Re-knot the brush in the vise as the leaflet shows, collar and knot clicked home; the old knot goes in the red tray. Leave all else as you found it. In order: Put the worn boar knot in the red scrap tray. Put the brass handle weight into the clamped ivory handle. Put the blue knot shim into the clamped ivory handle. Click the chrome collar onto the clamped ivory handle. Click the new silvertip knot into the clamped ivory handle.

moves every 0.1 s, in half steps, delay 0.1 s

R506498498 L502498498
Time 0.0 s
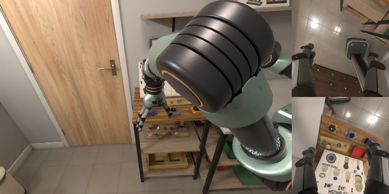C531 R565581450500600500409500459126t500425646i512574647m488574647e621546398 L504601365500600500591500541126t500575645i512426647m488426647e519514292

hold
hold
R504500496
hold
hold
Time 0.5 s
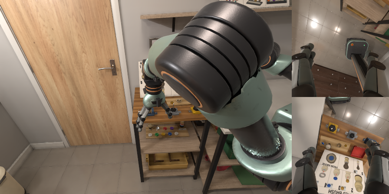C531 R565581450500600500409500459126t500425646i512574647m488574647e621547398 L504601365500600500591500541126t500575645i512426647m488426647e518514292

hold
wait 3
R506496498e502492496 L504494500
R506490498e502484496 L504488500
R506480498e502478500 L504478498e500480504
R506470496e500474500 L502470498e500472504
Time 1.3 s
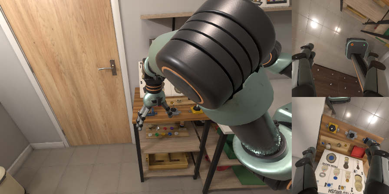C531 R565580450500600500409500459126t500425646i512574647m488574647e621545398 L504600365500600500591500541126t500575645i512426647m488426647e519513292

R506460496e500468502 L502460498e500462504
R506454496e498472506 L504452498e502456504
R504446498e496472508 L504444498e506450504
R504446498e498468506 L502444500e504452504
R506450498e500460502 L502448500e502452504
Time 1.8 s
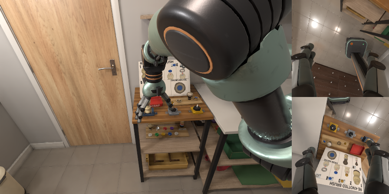C531 R565568450500600500409500459126t500425646i512574647m488574647e621537399 L504588365500600500591500541126t500575645i512426647m488426647e519503291

R504452498e500454500 L502452498e500454504
R504452498e500456500 L504452498e500454504
R504452498e500456500 L504452498e502454504
R506454498e500456500 L502452498e502454506
R506454498e500454500 L502452500e500454506
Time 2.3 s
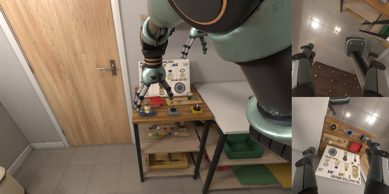C531 R565554450500600500409500459126t500425646i512574647m488574647e621523399 L504574365500600500591500541126t500575645i512426647m488426647e519488291

R506452498e500454500 L502450500e500452506
R504452498e500454500 L504452498e500454504
R504450496e500456500 L504450498e502452504
R504450496e500454500 L504448498e502452504
R506454498e500456500 L504452498e500454506
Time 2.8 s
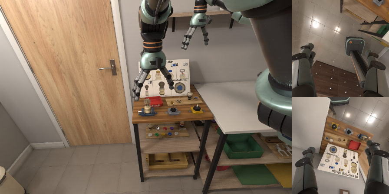C531 R565541450500600500409500459126t500425646i512574647m488574647e621510399 L504562365500600500591500541126t500575645i512426647m488426647e519475291

R506452498e500454500 L502450498e500452506
R506450498e500454500 L502452500e500452506
R506452498e500454500 L502452500e500454506
R506454498e500454500 L504452498e500454506
R506454496e500456500 L504452498e500454504
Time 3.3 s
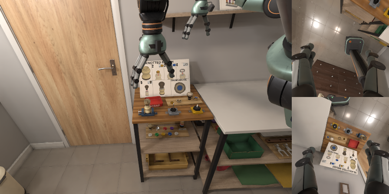C531 R565529450500600500409500459126t500425646i512574647m488574647e621497399 L504549365500600500591500541126t500575645i512426647m488426647e519463291

R504452496e500456500 L504452498e500454504
R504456496e500452498 L504456498e498454506
R506464498e504442494 L504462498e496458506
R506476498e502458496 L504476498e496472506
R506484496e502480500 L502484498
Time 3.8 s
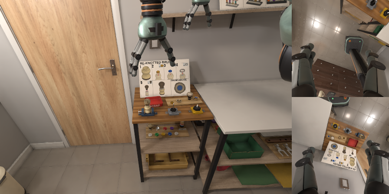C531 R565520450500600500409500459126t500425646i512574647m488574647e621486398 L504540365500600500591500540126t500575645i512426647m488426647e519453292

Re500500502
hold
L504496500
hold
hold
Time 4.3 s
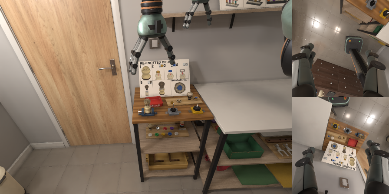C531 R565519450500600500409500459126t500425646i512574647m488574647e621483398 L504539365500600500591500541126t500575645i512426647m488426647e518451292

B500502503
B502512514
B505527531
B507541548
B508551560
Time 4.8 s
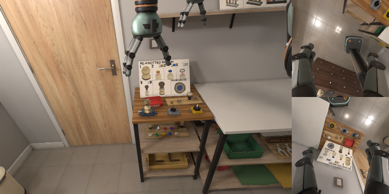C531 R553518445499600499411499454126t500425646i512574647m488574647e613483396 L497538357499600499589501546126t500575645i512426647m488426647e514451286

R481500485 B508556565
B508556564
B507547554
B505534541
B502518523
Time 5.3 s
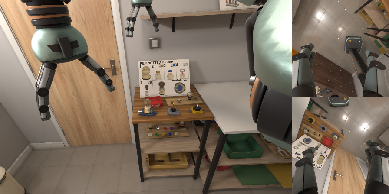C531 R493519413501600501423501436126t500425646i512574647m488574647e568483381 L459540315501600501577499564126t500575645i512426647m488426647e496452252

B503503511
B512491513
B526484525
B539479538
B547475546
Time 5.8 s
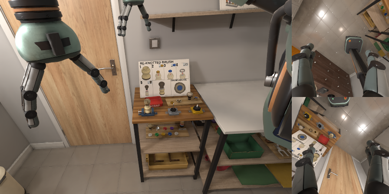C531 R484518414499600500429500429126t500425646i512574647m488574647e553483386 L458538313499600500571501571126t500575645i512426647m488426647e495451251

B551474551
B551474551
B545476545
B535480536
B522487524
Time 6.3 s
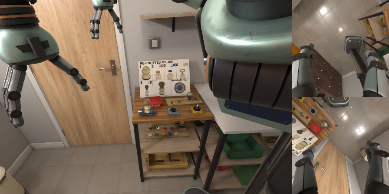C531 R455519422501600500442500418126t500425646i512574647m488574647e531483404 L446539317500600500558500582126t500575645i512426647m488426647e497451260

B510495511
hold
hold
hold
hold
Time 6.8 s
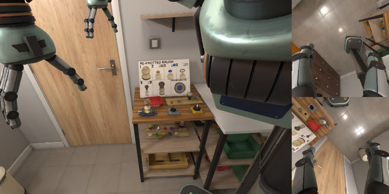C531 R453518419500600500444500417126t500425646i512574647m488574647e528482405 L446539315500600500556500583126t500575645i512426647m488426647e497452260

hold
hold
hold
hold
hold
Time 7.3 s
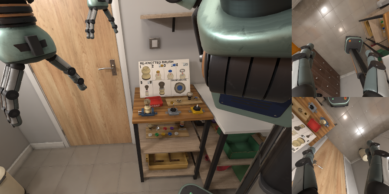C531 R453519421500600500444500417126t500425646i512574647m488574647e528483406 L446539317500600500556500583126t500575645i512426647m488426647e497451261

hold
R499526516498500502500t500508500i500492500m500492500
R488554533498500504500t500512500i500488500m500488500
R483580545498500506500t500511500i500489500m500489500
R486566537498500506500t500509499i500490499m500490499
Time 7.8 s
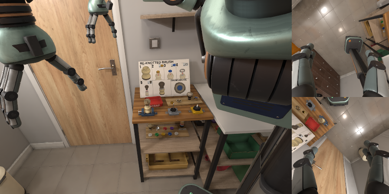C531 R450526424499600499444499417113t500434646i512564647m488564647e527485407 L446539316500600500556500583126t500575645i512426647m488426647e497451261

R497532518t500507500i500489500m500489500
Rt500506500i500489500m500489500
Rt500506500i500488500m500488500
Rt500507500i500489498m500489498
Rt500507500i500489494m500489494
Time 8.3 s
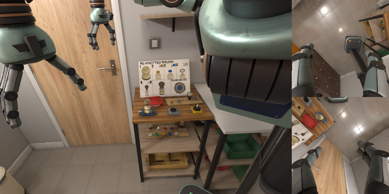C531 R448533427497600499444497417087t500444646i512549647m488549647e527487409 L446539316500600500556500583126t500575645i512426647m488426647e497451261

Rt500508500i500489490m500489490
Rt500508498i500495493m500495493
Rt500509495i500497494m500497494
Rt500509491
Rt500507494i500498498m500498498
